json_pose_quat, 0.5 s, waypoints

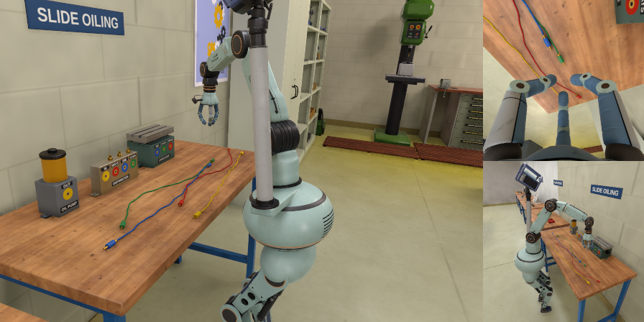R 459 -238 210, 1 -3 -100, 72 -69 2, 27, tips 0 -21 147, 19 11 146, -19 11 146. Base. Camera -528 1111 575, 48 -82 -32, -85 -52 5
{"arm": {"position": [0.459, -0.238, 0.210], "rotation": [0.014, 0.921, 0.390, -0.003], "gripper": 0.027, "thumb": [0.000, -0.021, 0.147], "index": [0.019, 0.011, 0.146], "middle": [-0.019, 0.011, 0.146]}, "base": [0.000, 0.000, 0.000]}

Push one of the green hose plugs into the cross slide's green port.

{"arm": {"position": [0.459, -0.238, 0.086], "rotation": [0.012, 0.920, 0.391, -0.005], "index": [0.018, 0.010, 0.147], "middle": [-0.019, 0.011, 0.147]}}
